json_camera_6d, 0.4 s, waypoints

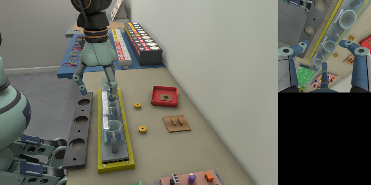R -110 -9 558, -1 85 52, 99 -8 14, 89, tips 0 -53 146, 46 26 147, -45 26 147. Base. Camera 414, 1 -85 -52
{"arm": {"position": [-0.110, -0.009, 0.558], "rotation": [-0.164, -0.518, 0.840, 0.986, -0.081, 0.143], "gripper": 0.089, "thumb": [0.000, -0.053, 0.146], "index": [0.046, 0.026, 0.147], "middle": [-0.045, 0.026, 0.147]}, "base": [0.000, 0.000, 0.000]}

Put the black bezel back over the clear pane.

{"arm": {"position": [-0.170, 0.016, 0.562], "rotation": [-0.152, -0.513, 0.845, 0.988, -0.071, 0.134], "gripper": 0.089, "thumb": [0.000, -0.053, 0.146], "index": [0.046, 0.027, 0.147], "middle": [-0.046, 0.026, 0.147]}, "base": [0.000, 0.000, 0.000]}
